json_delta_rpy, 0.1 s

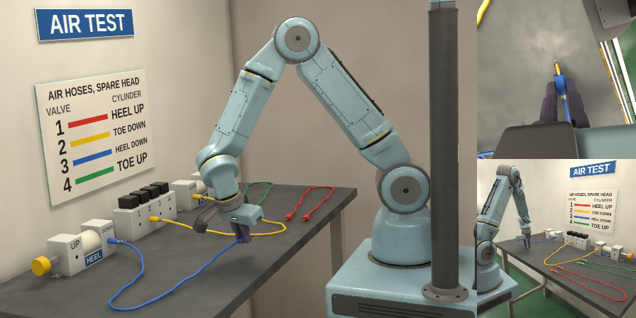R 408 146 875, -8 -31 -95, -96 28 0, 13. Base. Camera -247 1396 1346, 45 -87 -20, -89 -45 -7

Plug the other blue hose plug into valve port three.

{"arm": {"position": {"x": 6.1, "y": -3.8, "z": 11.6}, "rotation": {"roll": 0.1, "pitch": -0.1, "yaw": 4.1}, "grip": 0.00}}
